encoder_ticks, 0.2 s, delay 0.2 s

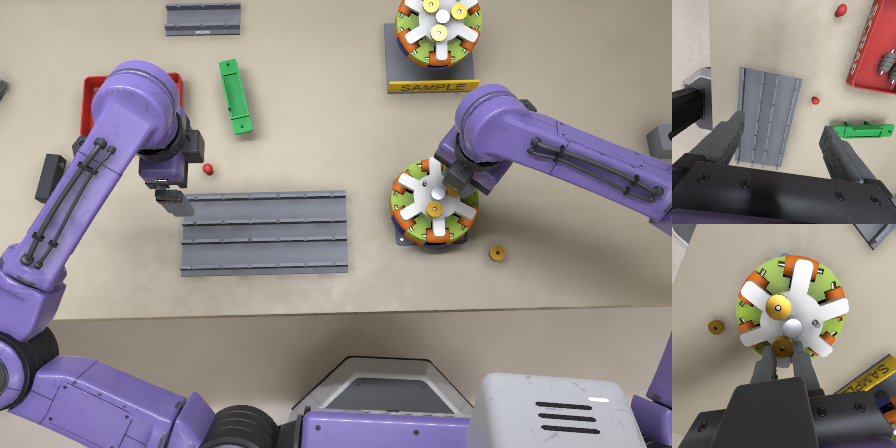R joints 102 27 90 97 -40 -116 -35, 476 -46 97, 1 0 -100, 59 81 0, 24. L joints 115 74 90 107 -19 -144 6, 437 361 177, 0 0 -100, 100 8 0, 94. Torso joints 581. Base. Camera 142 132 963, 29 1 -96, 5 -100 0
3211,2350,3074,3147,1590,731,1651,24,3352,2893,3073,3263,1830,413,2120,94,581,0,0,2048

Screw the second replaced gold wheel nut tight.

3338,2353,2938,3173,1626,860,2227,21,3354,2892,3073,3261,1833,410,2121,94,580,0,0,2048
